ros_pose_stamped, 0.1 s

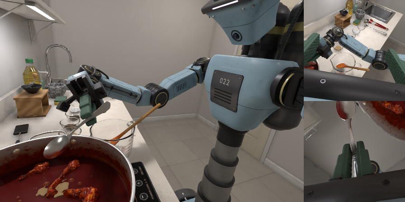R 585 116 249, -1 98 -18, -43 -16 -89, 10. L 361 143 525, 48 -82 -29, -87 -49 -6, 110. Camera 579 436 395, -37 -87 -32, -93 36 9
right_pose: {position: {x: 0.5854, y: 0.1158, z: 0.2494}, orientation: {x: -0.749, y: 0.164, z: 0.145, w: 0.625}}
right_gripper: {position: 0.0100}
left_pose: {position: {x: 0.3613, y: 0.1425, z: 0.5249}, orientation: {x: 0.685, y: -0.421, z: 0.525, w: 0.279}}
left_gripper: {position: 0.1100}

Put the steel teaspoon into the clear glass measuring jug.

right_pose: {position: {x: 0.5810, y: 0.1003, z: 0.2653}, orientation: {x: -0.767, y: 0.201, z: 0.155, w: 0.590}}
right_gripper: {position: 0.0005}
left_pose: {position: {x: 0.3610, y: 0.1423, z: 0.5250}, orientation: {x: 0.685, y: -0.421, z: 0.525, w: 0.279}}
